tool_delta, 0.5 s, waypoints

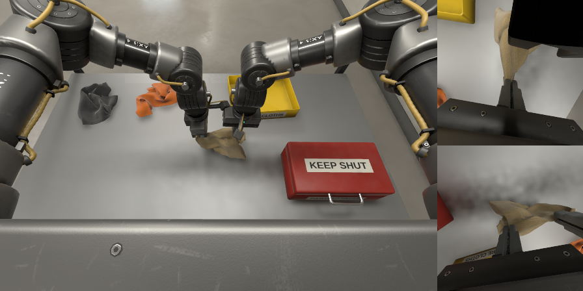R 61 585 377, -9 99 6, -100 -9 -1, 2. L -54 601 383, 7 100 6, 0 6 -100, 2. Base. Head 0 61. Camera 732, 0 87 48, 100 0 0

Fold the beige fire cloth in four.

R559498528500509501498 L498554525492500499498 B500500500
